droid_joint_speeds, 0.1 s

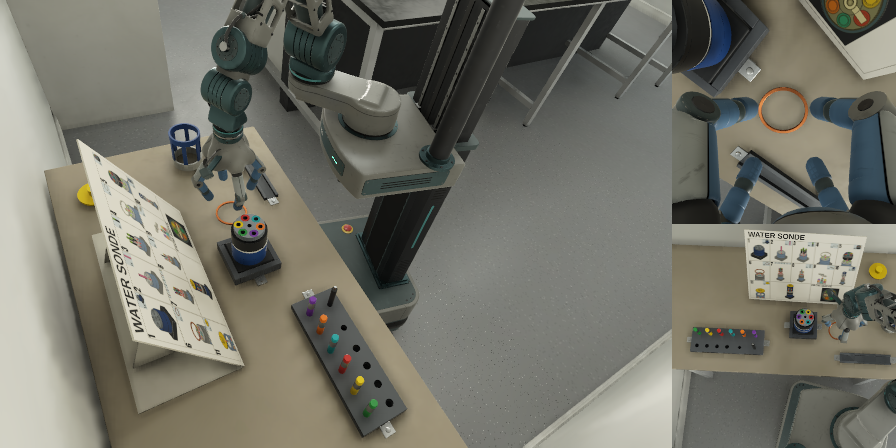R joints 35 -75 21 128 0 31 120, 428 100 86, 0 0 -100, 17 -99 0, 78, tips 0 -48 158, 49 0 157, 0 49 158, -49 0 157. Torso joints 590. Camera 525 795 819, -32 -57 -76, -94 31 16

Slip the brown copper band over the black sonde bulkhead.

[-0.15, 0.21, 0.21, 0.10, -0.03, -0.29, 1.94, 0.57, 0.000, 0.000, 0.000, 0.000, 0.000, 0.000, 0.000, -0.009, 0.000, 0.000, 0.000, 0.000, 0.000]
